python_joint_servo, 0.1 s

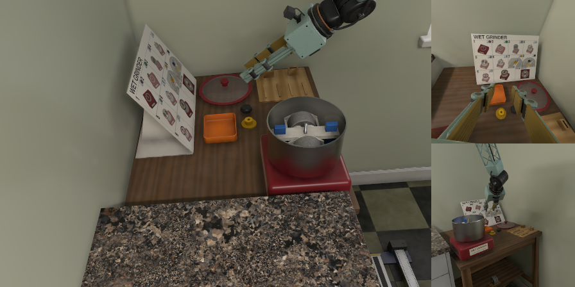R joints -20 53 96 95 39 43, 872 533 231, 20 74 -64, 96 -28 -2, 50. Torso joints 242. Camera -89 592 850, 72 6 -69, -1 -100 -10
arm.servo_j([-0.350, 0.919, 1.684, 1.651, 0.678, 0.754])
arm.gripper.move(0.050)
torso.move(0.242)

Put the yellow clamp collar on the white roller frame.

arm.servo_j([-0.356, 0.991, 1.673, 1.786, 0.684, 0.617])
